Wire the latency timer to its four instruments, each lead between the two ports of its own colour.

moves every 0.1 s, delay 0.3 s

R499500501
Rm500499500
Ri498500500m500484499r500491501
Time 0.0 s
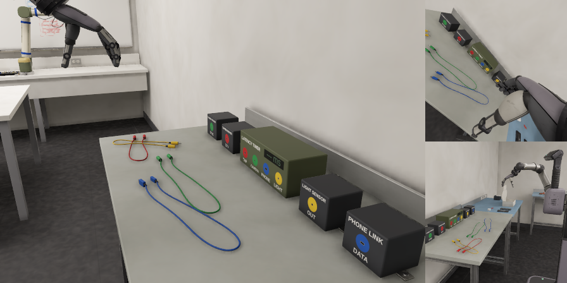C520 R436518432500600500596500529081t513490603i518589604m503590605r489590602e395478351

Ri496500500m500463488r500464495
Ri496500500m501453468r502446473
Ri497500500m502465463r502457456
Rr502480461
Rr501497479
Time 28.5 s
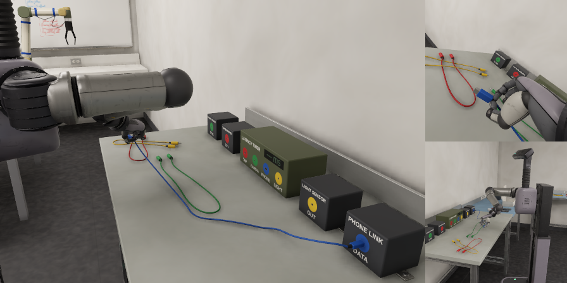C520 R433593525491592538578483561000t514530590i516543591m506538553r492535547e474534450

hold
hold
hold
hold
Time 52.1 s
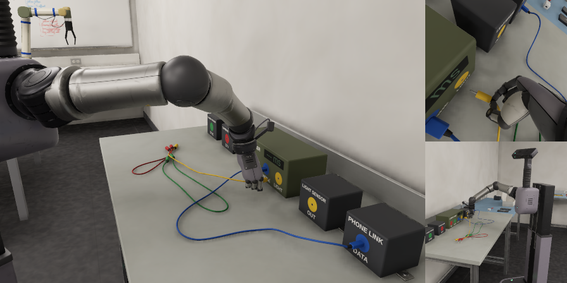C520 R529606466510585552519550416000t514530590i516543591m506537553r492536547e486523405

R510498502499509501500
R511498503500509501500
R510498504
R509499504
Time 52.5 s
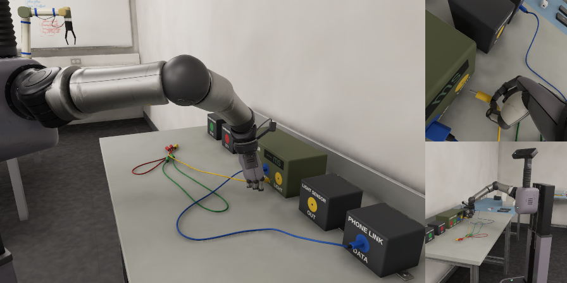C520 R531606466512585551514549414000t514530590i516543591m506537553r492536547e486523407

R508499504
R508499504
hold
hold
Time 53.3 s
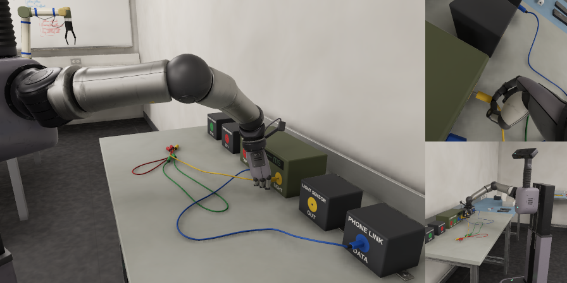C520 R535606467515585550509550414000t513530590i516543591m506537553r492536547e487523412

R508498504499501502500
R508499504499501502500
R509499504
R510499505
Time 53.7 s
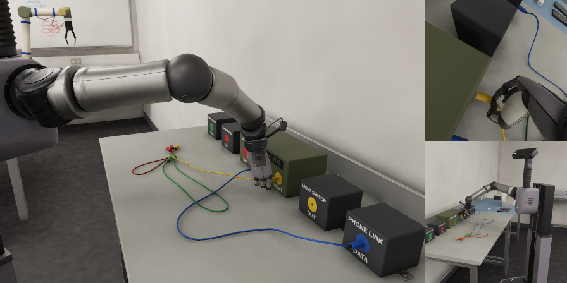C520 R536606467513586549507549413000t512530590i516543591m506537553r492536547e487524414

R512499506
R512499506
hold
hold
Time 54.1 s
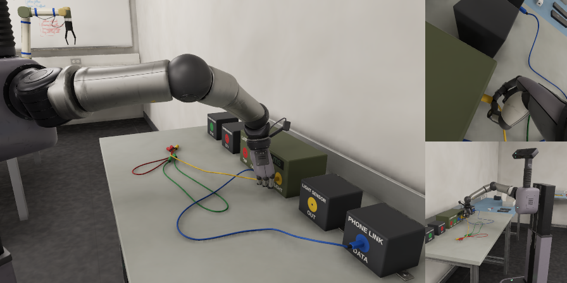C520 R538606468513587549506548413000t512530590i516543591m506537553r492536547e488524416

R507499503
R503499502
R500499500
R497499499
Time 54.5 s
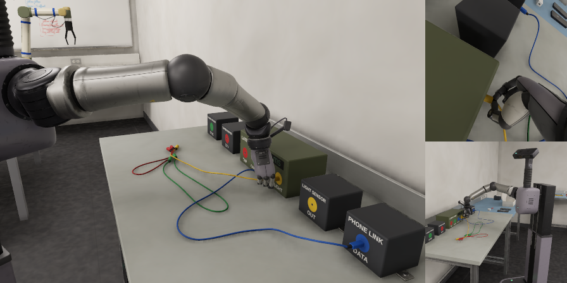C520 R538606468513587548506548413000t511531590i516544591m506537553r492536547e488524417

hold
hold
R498499500
hold
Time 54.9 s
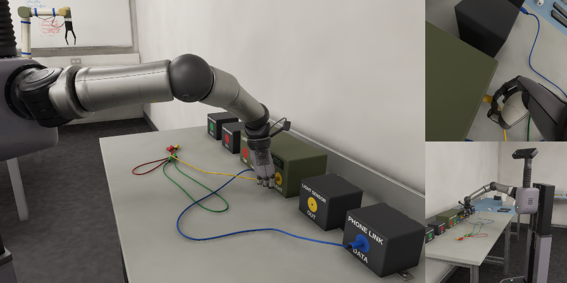C520 R538606468513586549506549413000t512531590i516543591m506537553r492536547e488524415

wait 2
Rt503507496i501495496m500500502r500500502
Rt502500499i499503499m500499506r500498505
Rt502496500i498509500m500500507r500499506
Rt501495501i498510501r500500506
Rt501495501m500501503r500500504
Rt501497500
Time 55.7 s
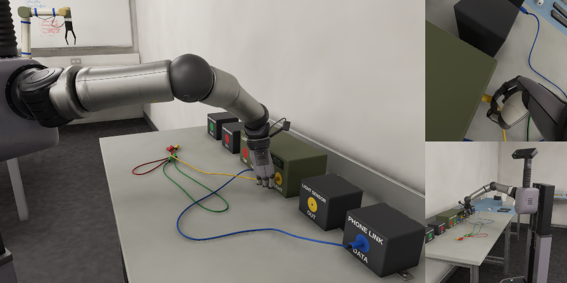C520 R537606468513586549506549413000t513530590i516545591m506537556r492534550e488524415

Rt500499500i500501500m500499502
R499498499i500499500
R499491495t500501500i500499500
R498482491
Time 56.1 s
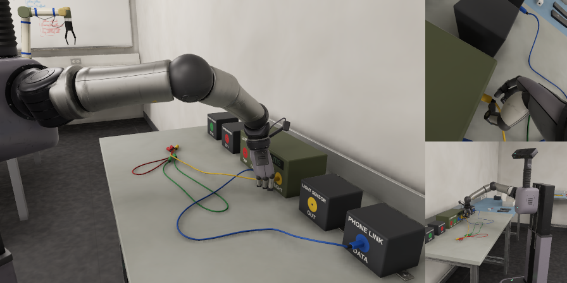C520 R537606468513586549506548413008t515525590i515554592m506537561r492534555e488524415

R491471489
R482464490500499500500t500499500
R470459496499496500500t500502499i500497499
R461460507498492499500t500501500i500499500
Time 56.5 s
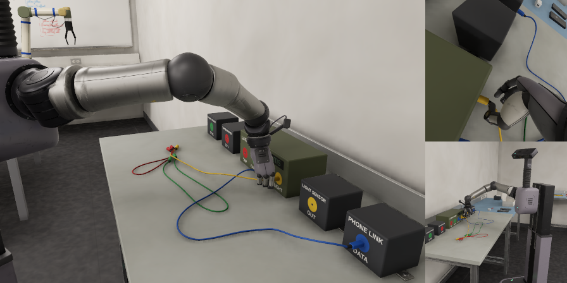C520 R537602466513586549506548413007t515526590i515553592m506536562r492534555e487522411

R456472525496483498500t500503499i500496499
R455487543493475496500t500500501i500501500
R455499557492468494500i500501500
R455505564492465493500e503486552
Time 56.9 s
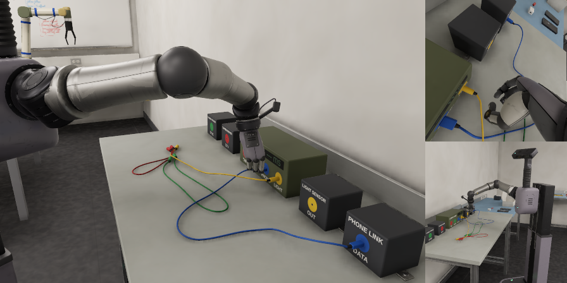C520 R526590467510587548514547413005t515527590i515551591m506536562r492534555e485518404

R454508566493464493500
R453509566494464492500
R453509566495464491500
R453508567496464491500
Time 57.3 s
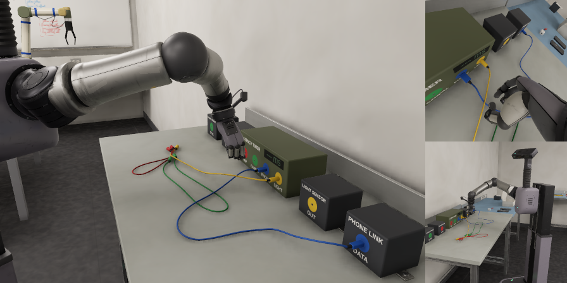C520 R512590486500591542548537420005t515527591i515552591m506536562r492534555e485513419

R453508566497464490500
R453508566498464490500
R453508565499464490500
R453508566501465490500
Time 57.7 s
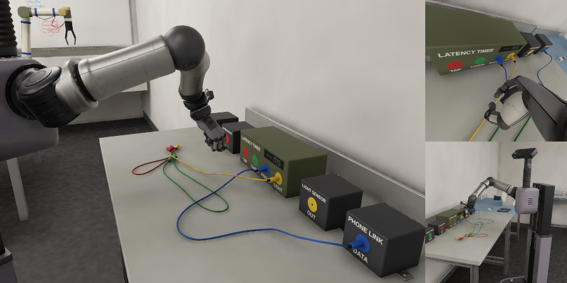C520 R497593507494593535579526444005t515527591i515552591m506536562r492534555e482511439

R453508566502465490500
R453508566503465490500
R453508565504465490500
R455508563505466491500
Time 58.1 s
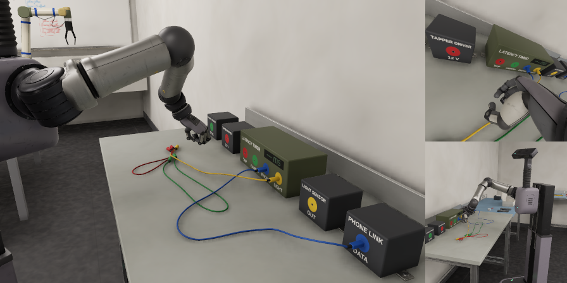C520 R482596528491594531597516480005t515527591i515552591m506536562r492534555e475512456

R459507557505469492500
R464506549505473493500
R473505537505479495500
R481503527504485497500
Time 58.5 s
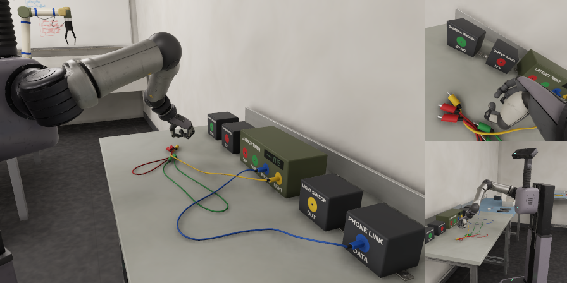C520 R468599549489594531598506518005t515527591i515552591m506536562r492534555e467517469

R489501515
hold
R498499502
hold
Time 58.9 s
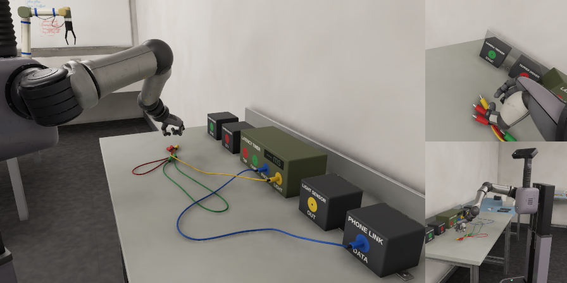C520 R460601559487594533593500537005t515527591i515552591m506536562r492534555e462520474

hold
R498507504t500498499i500501500
R496514508
R494523513500499499500t500499500
R493527515
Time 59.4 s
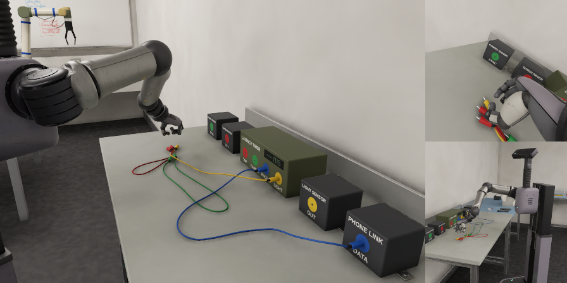C520 R460601560486593533593500538006t515526591i515553591m506536562r492534555e462521475

R495528512
R497525507
R499520500501500500500e499518502
R501515495
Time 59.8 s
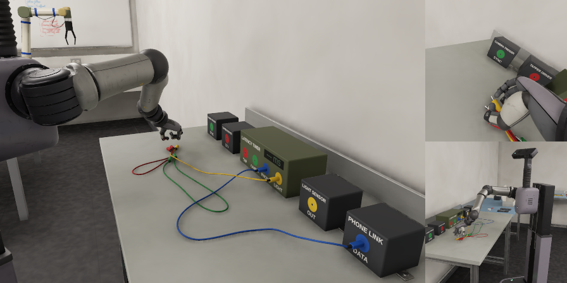C520 R458609565487593533592500539007t514525591i515553591m506536562r492534555e458528479

R502510492
R503505491
R502503493
Ri499501501
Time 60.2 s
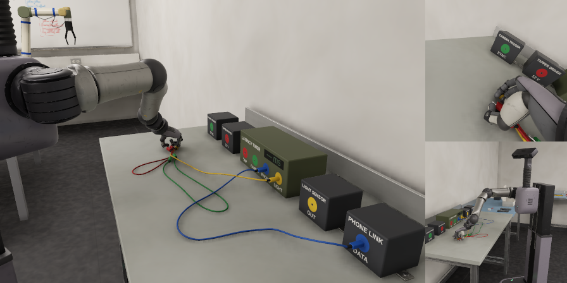C520 R459615564487593534592499539007t514525591i515553591m506536562r492534555e458533479

hold
Rt500504500i500497501
Rt500502499i500499500
Rt500505498i500496498m500500499r500500499
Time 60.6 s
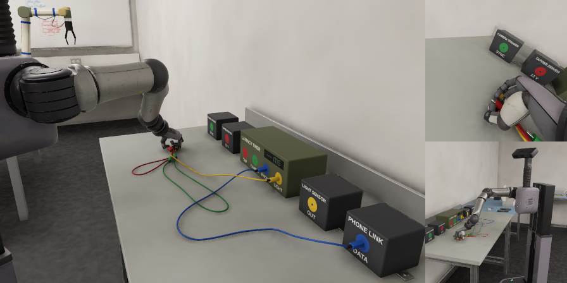C520 R459615563487593534592499539007t514525591i515553591m506536562r492534555e459532479

Rt501508496i501493496m500500497r500500498
Rt501509496i501492496r500500498
Rt501507497m500500497r500500498
Ri501494499m500500497r500500498
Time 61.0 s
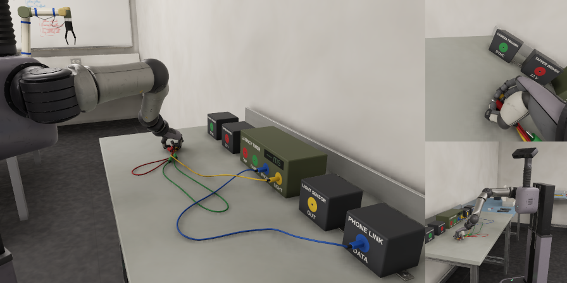C520 R459615563487593534592499539000t515530589i516549589m506536561r492534554e459532478

R497501503t500505499r500500498
R494500509i500497501m500500497r500500498
R491500516t500502500i500498501r500500498
R489500521t500501500i500500501m500500498r500500498
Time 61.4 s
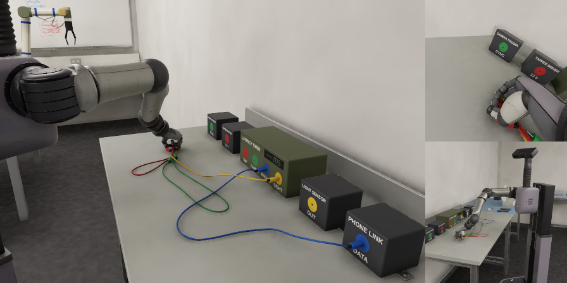C520 R459615563487593534592499539000t516535587i517544588m506536557r492534551e459532479

R489499524t499495502i499505503m499500505r500499505
R489499524t499495502r500499507
R491500517m500500505r500500507
Rm500500504r500501504
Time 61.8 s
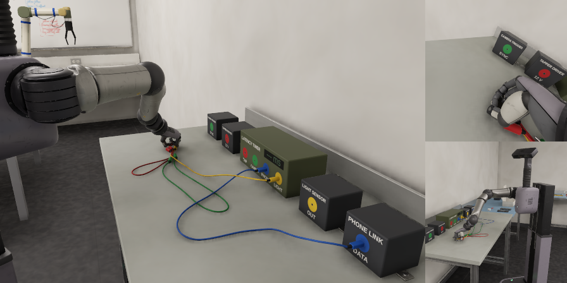C520 R457615569487593533592499539000t515534589i516545590m506536556r492534550e454535482

R498499503m500500502r500501500
Rr500500499
Rm500501501
hold
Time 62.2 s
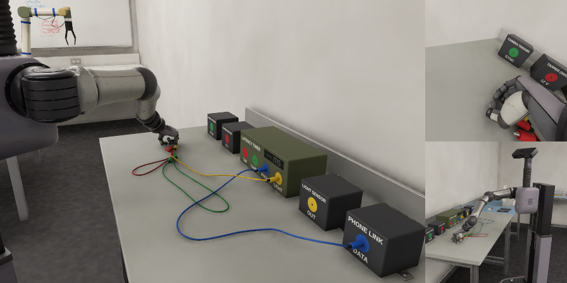C520 R455615573486593533592500539000t514530590i515549592m505536562r492534557e450538484

R499496499t500494500i499506500
R499489499
R500481496498500499500
R502475490493500497500
R504472483488500495500
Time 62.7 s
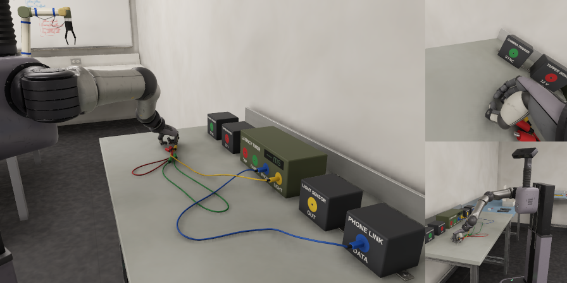C520 R455614573487593534592499539007t514526590i515553592m505537563r492534556e450538484

R506473476483500494500
R507477474482500493500
R506483477484500494500
R503488483488500496500
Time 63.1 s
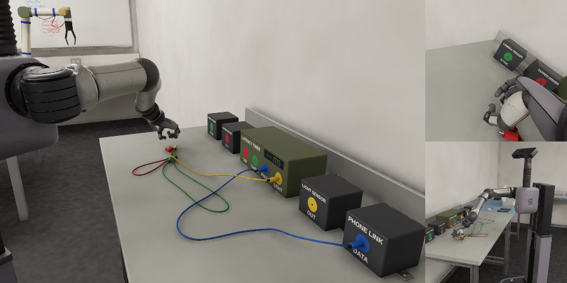C520 R456606569491597524592499539010t514524590i514555592m505537563r492534556e452530483

R501493490
hold
R500498498499500499500
hold
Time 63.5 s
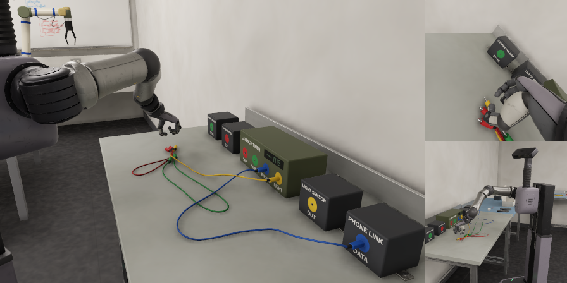C520 R458602562496600509592500539010t514524590i514555592m505537563r492534556e453525482

hold
hold
Rt500498502i499503503
Rt500491509i498511510
Rt501479514i498524513
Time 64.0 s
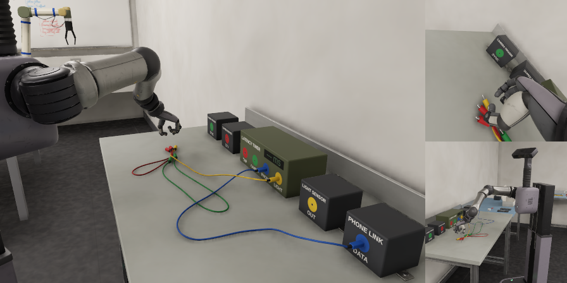C520 R458602562497600508592500539010t514524590i514555592m505537563r492534556e453525482

Rt501470510i499527508
Rt499475504i501521501
Rt498485499
hold
